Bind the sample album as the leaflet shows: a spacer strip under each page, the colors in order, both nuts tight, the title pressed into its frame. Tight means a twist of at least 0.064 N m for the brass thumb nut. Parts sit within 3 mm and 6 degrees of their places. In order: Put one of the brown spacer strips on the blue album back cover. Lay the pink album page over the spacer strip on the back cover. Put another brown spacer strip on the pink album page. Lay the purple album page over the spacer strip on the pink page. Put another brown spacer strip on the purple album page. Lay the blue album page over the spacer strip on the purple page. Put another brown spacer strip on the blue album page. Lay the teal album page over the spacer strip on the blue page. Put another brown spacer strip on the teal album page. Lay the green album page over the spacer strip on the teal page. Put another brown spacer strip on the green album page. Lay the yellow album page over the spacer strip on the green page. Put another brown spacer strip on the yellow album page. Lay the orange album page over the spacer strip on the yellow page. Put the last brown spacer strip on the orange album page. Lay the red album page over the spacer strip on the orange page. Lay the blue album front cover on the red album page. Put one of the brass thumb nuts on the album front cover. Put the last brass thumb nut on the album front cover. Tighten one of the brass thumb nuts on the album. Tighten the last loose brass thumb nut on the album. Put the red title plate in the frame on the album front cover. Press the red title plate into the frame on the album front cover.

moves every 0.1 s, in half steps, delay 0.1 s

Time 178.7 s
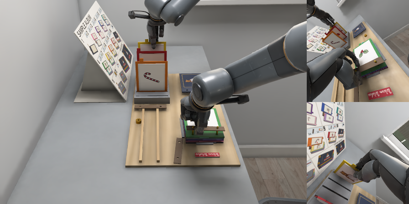C532 R495605528499600507499493600000t516539624i524555625m506555624r487540562e576521524 L527630422498600500520500402006t517470608i525440610m506455564r486457556e570525342

Rr500500497 L498506500499500492500e495510506
Le498508502
L500500500
Rr500501498 Lt502489496i499511493
hold
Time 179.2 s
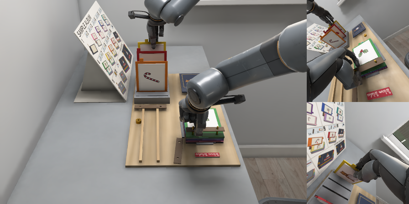C532 R495605528499600507499493600000t516539624i524555625m506555624r487540558e576521524 L527632422502600500520499402006t517470608i525440610m506455564r486457556e569527343

hold
Rr500501499
Lt502489495i499510494
R500482500 Lt501495498i500505498
R502458500 Lt500501500i500499500
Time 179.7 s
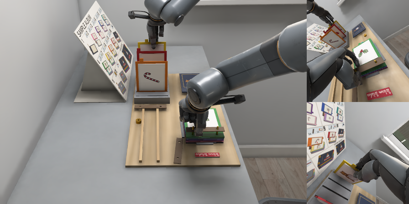C532 R495605528500600507499493600000t516539624i524555625m506555624r487542556e576521524 L527632422502600500520499402006t517470608i525441609m506455564r486457556e569527343

R514446499
R534450497 Lt500502500i500498500
R564468498e536452538 L502496500t500503500i500497500
R592488501e549454549 L502490502t500505500i500495500m500500501
R607500497496500500500e559462556 L500484502t500502500m500501505r500501505
